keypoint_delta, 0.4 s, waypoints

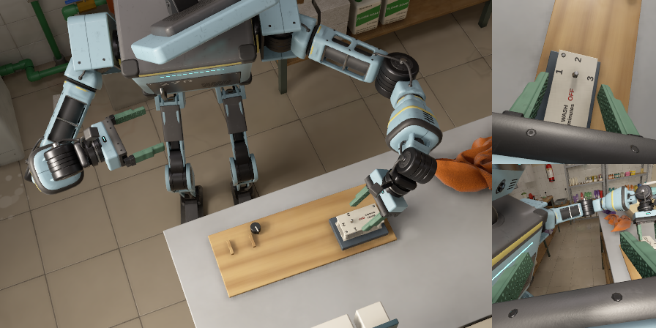R -288 1323 887, 89 7 44, 45 -6 -89, 110. L 215 1568 776, -56 81 -20, -34 0 94, 63. Camera 1659, -4 86 51, 100 5 0

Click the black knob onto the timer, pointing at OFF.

R500500500 L446473521511500442514499504
